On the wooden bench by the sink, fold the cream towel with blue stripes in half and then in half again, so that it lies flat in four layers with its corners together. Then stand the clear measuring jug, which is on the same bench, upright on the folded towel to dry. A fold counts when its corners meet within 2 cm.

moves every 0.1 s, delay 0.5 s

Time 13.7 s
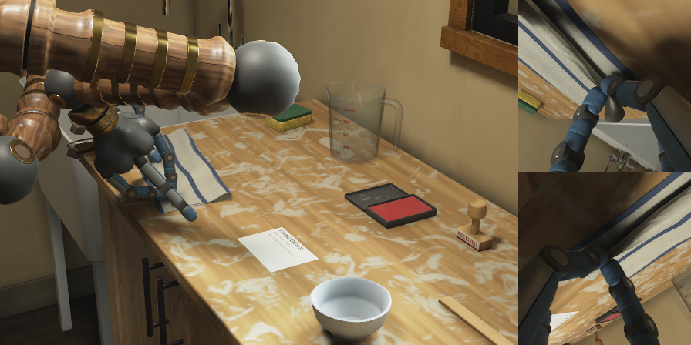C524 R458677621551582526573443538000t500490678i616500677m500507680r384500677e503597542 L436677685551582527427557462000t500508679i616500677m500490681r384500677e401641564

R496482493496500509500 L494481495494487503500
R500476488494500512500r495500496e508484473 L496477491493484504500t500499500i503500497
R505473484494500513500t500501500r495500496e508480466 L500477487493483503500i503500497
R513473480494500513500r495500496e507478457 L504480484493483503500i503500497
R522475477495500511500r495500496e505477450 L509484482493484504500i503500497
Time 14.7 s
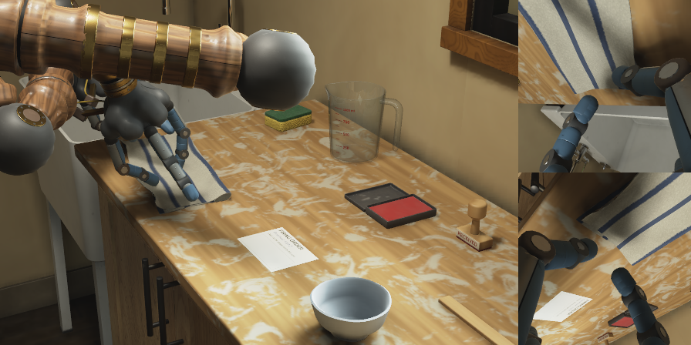C524 R460662611531594516583465544028t500476679i645500658m500524678r358500661e507588527 L435664678537588528442546433028t500524679i641500662m500476678r354500657e411625557

R529479477496501506500e492482465 L521490469493484503500e491493490
R529480477496500507500e492486468 L518495470492484503500e492502494
R529480476496500507500e491488470 L517499471492483503500e496500497
R529481475497500505500e490490471 L516503471492484503500
R528483474498500503500e489490472 L516505470492484503500e499492495
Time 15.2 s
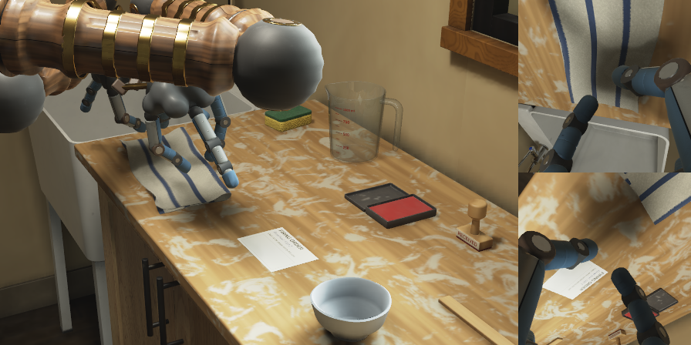C524 R477651598517598510586480546028t500476679i645500658m500524678r354500658e508577500 L446657663523594525464532412028t500524679i641500662m500476678r354500657e412603544

R528484473498500502500 L516506469493484503500e499502499
R527484472498500502500 L515507470493484503500e501500500
R527484472498501502500 L515506470492484502500e502498501
R527485472499501502500 L515506470492484502500e504499503
R524487475499500502500 L515506471492484503500e505499503
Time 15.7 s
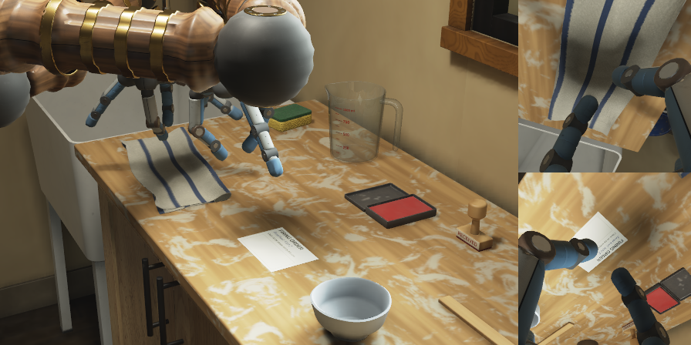C524 R494640585506600503588493547028t500477679i645500658m500524678r354500658e504569482 L457656646511598517493517402028t500524679i646500658m500476678r354500657e408599540

R519489480 L514505473493485502500e506495503
R510494489499500500500 L508503485495491501500
L501501496
R498498501499500500500
hold
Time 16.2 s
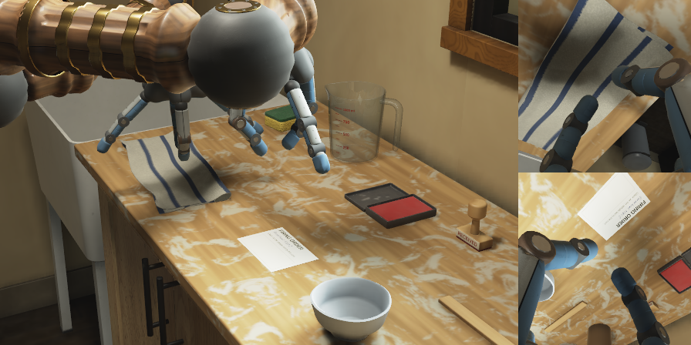C524 R511632570501600501588499547028t500477679i645500658m500524678r354500658e498565468 L467660629502600505523505403028t500524679i646500658m500476678r354500657e408599539

R498499501
hold
L499499500
R499500501
L499500501
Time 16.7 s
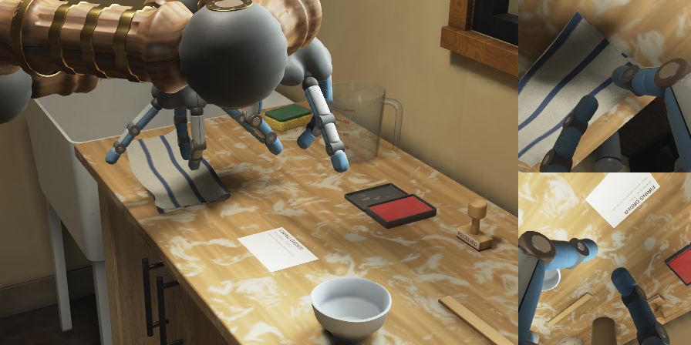C524 R515630566500600500588500547028t500477679i645500658m500524678r354500658e496563464 L470661623500600500534500406028t500524679i646500658m500476678r354500657e409597540

hold
R498499501
hold
hold
Rt500494502m500506502
Rt500465508i498500502m500534508r502500502
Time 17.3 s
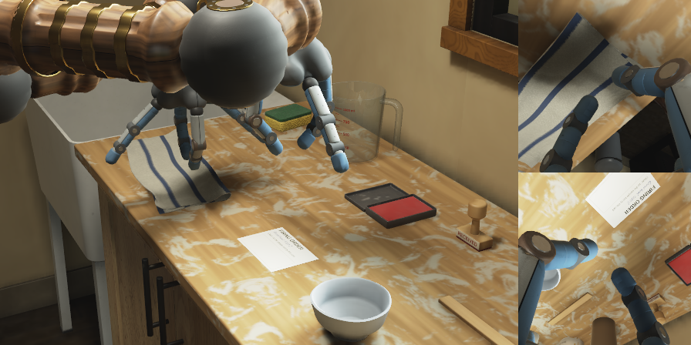C524 R515630566500600500588500547028t500477679i645500658m500524678r354500658e496563464 L471661623500600500534500406028t500524679i646500658m500476678r354500657e409597540

Rt500426502i496500503m500571504r505500503
Rt500403483i493500504m500599486r507500504
Rt500424477m500578481
Rt500456477m500553476
Rt500483488
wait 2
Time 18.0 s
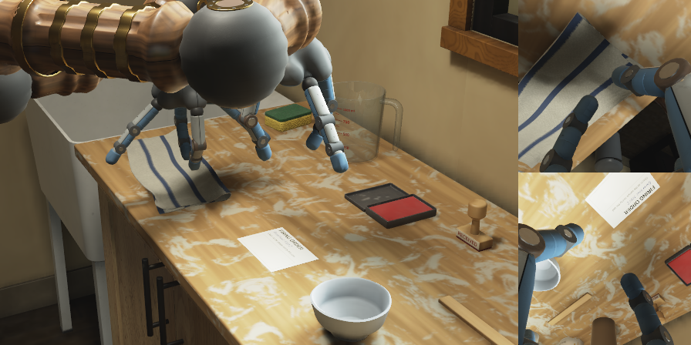C524 R515630566500600500588500547090t500443686i644500659m500553686r356500659e496563464 L471661623500600500534500406028t500524679i646500658m500476678r354500657e409597540

Rt500492493
hold
Rt500500499 Lt500501500m500499500
L499513500
L499533499
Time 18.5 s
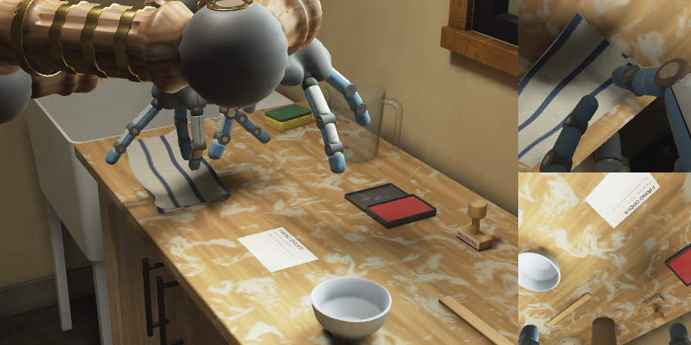C524 R515630566500600500588500547195t500371666i638500662m500637662r362500662e496563464 L471661623500600500534500406028t500524679i646500658m500476678r354500657e409597540

L498539499
L498532499
L498523500
L498516500
L499509500
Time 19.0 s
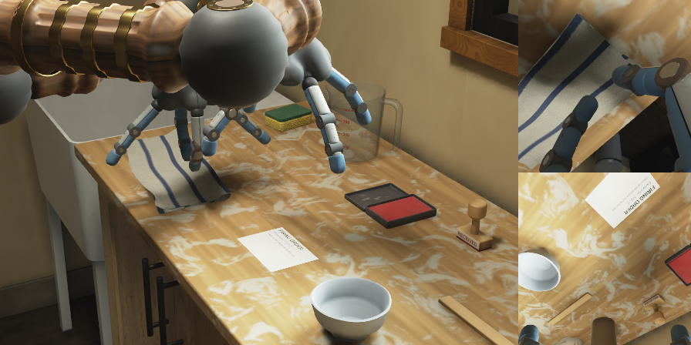C524 R515630566500600500588500547195t500363659i638500662m500638662r362500662e496563464 L471663623500600499534500406029t500525679i646500658m500475678r354500657e409599540

hold
Lm500499501
L499501500500500500500t500499499m500500501
Lt500496498i498500501m500505498r503500503
Lt500491496i495500504m500511495r505500504
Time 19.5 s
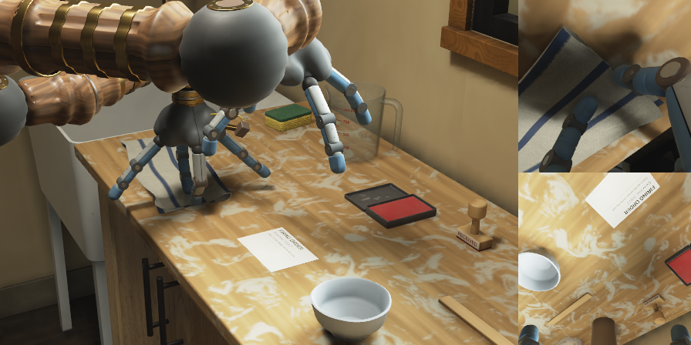C524 R515630566500600500588500547195t500364659i638500662m500638662r362500662e496563464 L471680623500600500534500406030t500525679i646500658m500475678r354500657e406607541

L498501500t500487493i492500507m500518490r508500506
Lt500489494i492500506m500516491r508500506
Lt500493496i492500506r508500506
Lt500497499i492500506m500504498r508500505
Li492500505r508500505
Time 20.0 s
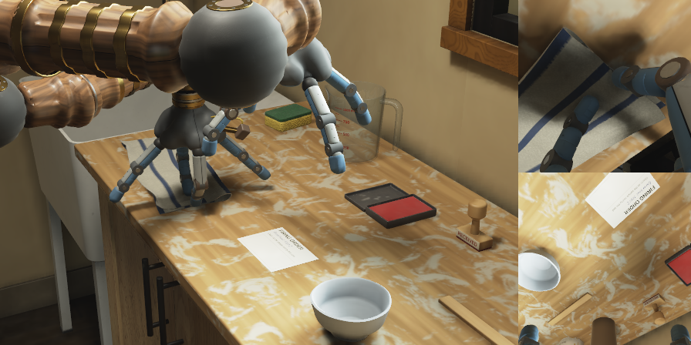C524 R515630566500600500588500547195t500364659i638500662m500638662r362500662e496563464 L471680623500600500534500406024t500522677i644500659m500478677r355500658e406608541

Lt500497499i492500505r508500505
Lt500495498i492500505m500505498r506500504
Lt500494498i492500505m500506498r506500504
Lt500494498i492500504r507500504
L498494504t500493497i495500503m500507497r507500504
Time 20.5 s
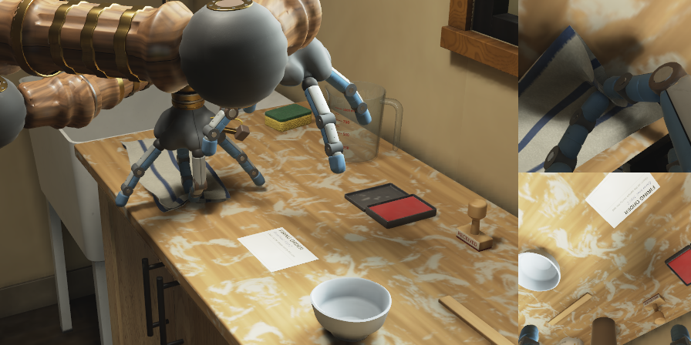C524 R515630566500600500588500547195t500364659i638500662m500638662r362500662e496563464 L470681623500600500534500406000t500512672i634500668m500492670r367500667e406608541

L496485509i497500501m500508497r507500504
L495475514t500493496i497500501m500509496r506500503
L493468519i498500501
L494474516t500492496i497500501
hold
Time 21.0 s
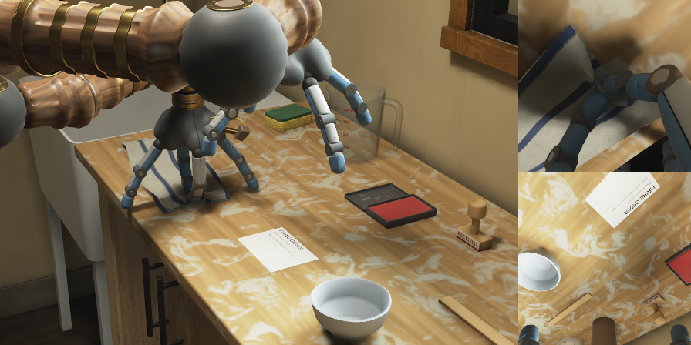C524 R515630566500600500588500547195t500364659i638500662m500638662r362500662e496563464 L470680623500600500534500406000t500512674i621500675m500492671r377500673e406608541

Lm500509494
Lt500491495m500510494
R499499501
R509499504 L500502496506500501500
R523499509 L502506491513500503500
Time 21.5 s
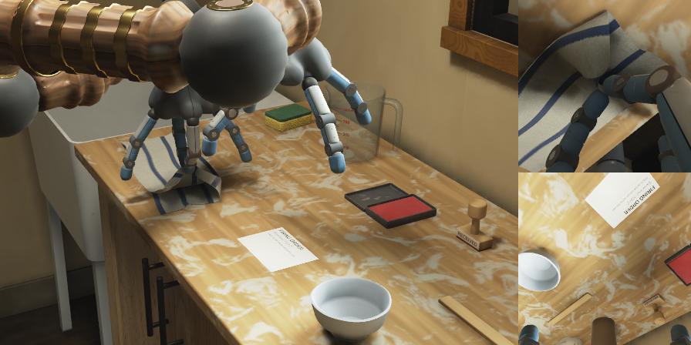C524 R515630566500600500588500547195t500364659i638500662m500638662r362500662e496563464 L468668630500600500534500406000t500511675i617500677m500492673r384500676e410604543

R529499511 L502509487517500505500m500511493
R529499510e509499517 L503510486518500506500
R525499509 L503510486518500505500
R519499508 L503510486518501505500e479519498
R514499506 L502510487518501505500
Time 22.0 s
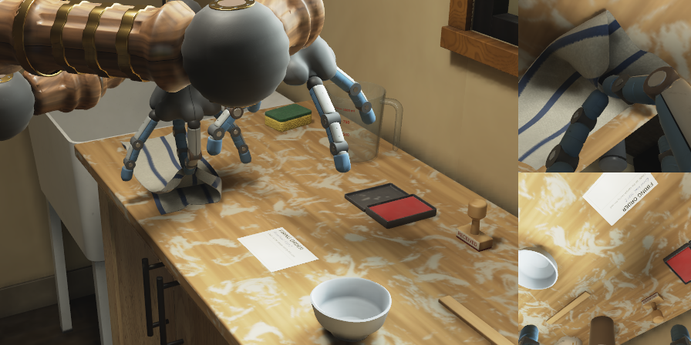C524 R518630568500600500588500547195t500364659i638500662m500638662r362500662e497563465 L468669629498600506534506406000t500511675i616500677m500492673r384500677e409605542

R511499504 L502510486517500504500
R506499503 L501507491511500503500
L500503497504500501500
R499499501
hold
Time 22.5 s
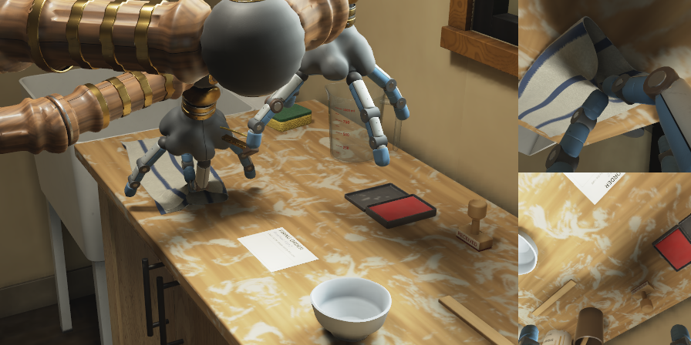C524 R532630573499600500588501547195t500364659i638500662m500638662r362500662e501563474 L471674622486591538530541414000t500511675i616500677m500492673r384500677e394616538

hold
hold
L499498499t500492495i501500500m500510494r499500500
L499497499t500498498i510500495m500503498r490500495
L499497499t500507502i517500491m500491503r483500491
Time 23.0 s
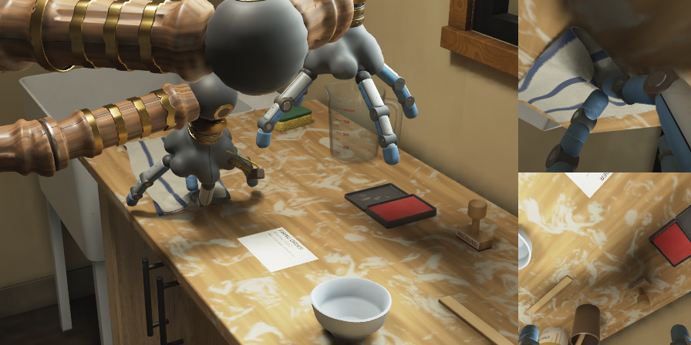C524 R535630574500600500588500547195t500364659i638500662m500638662r362500662e502564476 L472677620482585550529553420000t500511675i616500677m500492673r384500677e390622539

L499497499t500512503i521500487m500485505r478500487
L499497499t500513504i519500487m500484506r481500487
L499496498t500508502i515500489r486500489
L500490497t500502501i510500492m500496502
L500484495
L499480497497500500500
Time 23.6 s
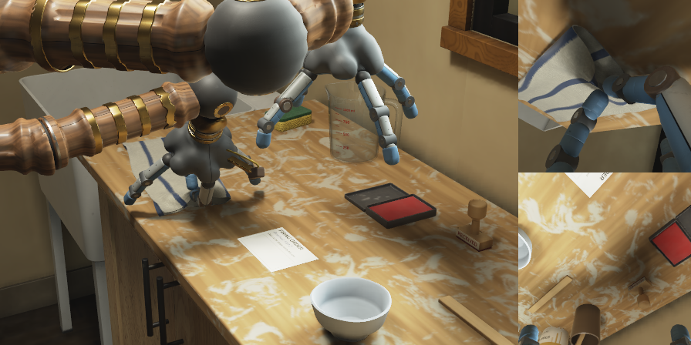C524 R535630574500600500588500547195t500364659i638500662m500638662r362500662e502564476 L472676619482585550529553420001t500512675i624500673m500491673r376500673e390622538

L499479501494500499500r495500496e509483495
L498484504490500497500e512479495
L497491506486500495500e513479496
L496494508484500495500e515480498
L496495509484500495500e518480501
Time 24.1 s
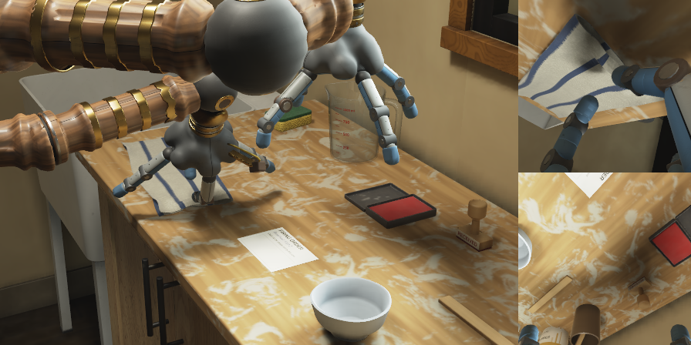C524 R535630574500600500588500547195t500364659i638500662m500638662r362500662e502564476 L472672617482585550529553420028t500524679i645500658m500476679r358500661e390620537

L496496510484500495500e521481504
L496497510484500495500e523481506
L496497511485500495500e525481508
L496497511486500496500
L496498507491500498500
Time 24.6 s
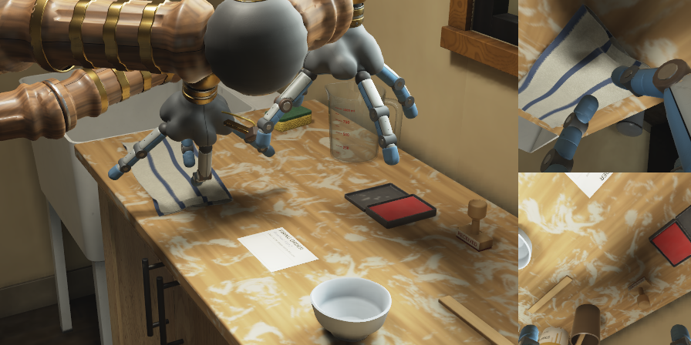C524 R535630574500600500588500547195t500364659i638500662m500638662r362500662e502564476 L472665618489594531532533411028t500524679i646500658m500476679r354500657e396610535

hold
hold
hold
hold
hold
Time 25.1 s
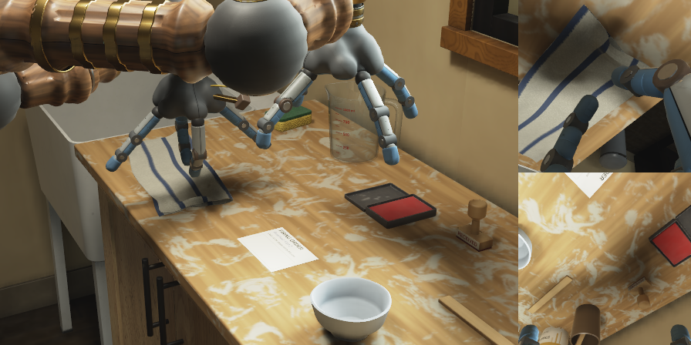C524 R535630574500600500588500547195t500364659i638500662m500638662r362500662e502564476 L471664623499600503533503406028t500524679i646500658m500476679r354500657e407599538

hold
L498500501
hold
hold
hold
